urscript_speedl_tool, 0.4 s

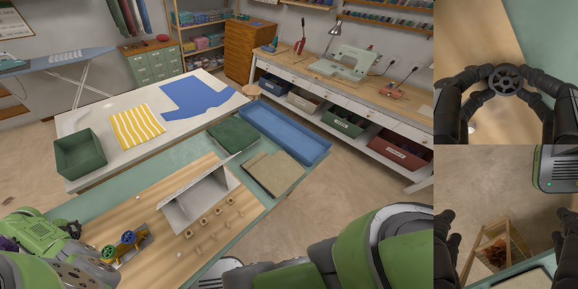R 487 663 46, 0 100 0, -99 0 -10, 126, tips 18 -74 147, 18 74 147, -18 74 147, -18 -74 147. L -659 825 147, 0 100 0, -18 0 98, 30, tips 19 23 146, 18 -23 147, -18 -22 146, -18 23 147. Base. Camera 850, 0 76 65, 100 0 0

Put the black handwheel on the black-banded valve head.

speedl(in_tool([0.000, 0.001, 0.000, 0.00, 0.00, 0.00]), a=5) # right
rq_move(0) # right
set_thumb([0.000, 0.000, 0.000]) # right
set_index([0.000, 0.000, 0.000]) # right
set_middle([0.000, 0.000, 0.000]) # right
set_ring([0.000, 0.000, 0.000]) # right
speedl(in_tool([-0.041, -0.044, -0.098, 0.00, 0.00, 0.00]), a=5) # left
rq_move(225) # left
set_thumb([0.000, 0.000, 0.000]) # left
set_index([0.000, 0.000, 0.000]) # left
set_middle([0.000, 0.000, 0.000]) # left
set_ring([0.000, 0.000, 0.000]) # left
set_base([0.000, 0.000, 0.000])
